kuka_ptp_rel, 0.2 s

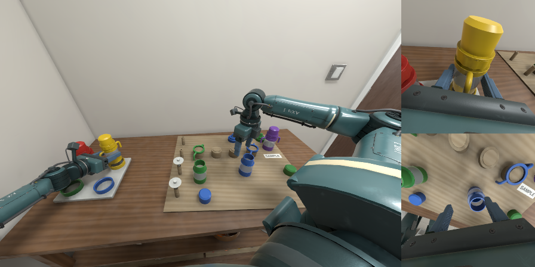R joints 91 90 -87 113 -89 93 16, 353 -439 973, 0 0 -100, 13 -99 0, 72. L joints 73 18 -96 49 -5 16 -96, 717 23 913, 62 -72 -30, -76 -65 -1, 57. Torso joints 387. Base. Head -35 34. Camera 102 -51 1334, 68 -47 -56, -57 -82 0

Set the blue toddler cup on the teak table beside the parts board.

R: PTP_REL {A1 -1.51, A2 3.60, A3 -0.83, A4 0.72, A5 -1.21, A6 -2.08, A7 -6.80}
L: PTP_REL {A1 0.02, A2 -0.41, A3 -0.03, A4 -1.09, A5 -0.05, A6 1.18, A7 -0.04}
L: GRIP(47.6)
